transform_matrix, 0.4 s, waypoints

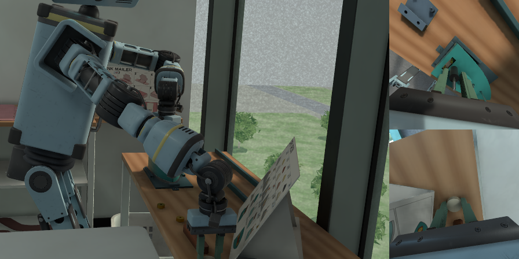R 384 -708 816, 0 0 -100, -99 -12 0, 32. L 327 22 907, 0 0 -100, 60 -80 0, 29. Base. Camera 160 -1873 1394, 14 97 -21, 99 -13 6
right matrix: 0.120 -0.993 0.001 0.384 -0.993 -0.120 -0.001 -0.708 0.001 -0.001 -1.000 0.816; gripper: 0.032
left matrix: 0.801 0.599 0.001 0.327 0.599 -0.801 0.000 0.022 0.001 0.001 -1.000 0.907; gripper: 0.029
base: 0.000 0.000 0.000

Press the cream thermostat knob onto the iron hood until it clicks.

right matrix: 0.119 -0.993 0.002 0.385 -0.993 -0.119 -0.001 -0.699 0.002 -0.002 -1.000 0.844; gripper: 0.020
left matrix: 0.801 0.599 0.001 0.327 0.599 -0.801 -0.001 0.023 0.001 0.002 -1.000 0.935
